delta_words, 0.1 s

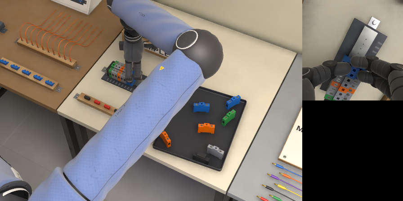R -84 1312 1101, 0 100 -4, -9 -4 -99, 4, tips 0 -15 158, 15 5 158, -15 19 160. Base. Camera 2181, -2 80 60, 100 2 0

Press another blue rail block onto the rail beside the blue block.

R down 9 near 1 tipaway 0 close 4t500506497i500500500m500492497 B500500500
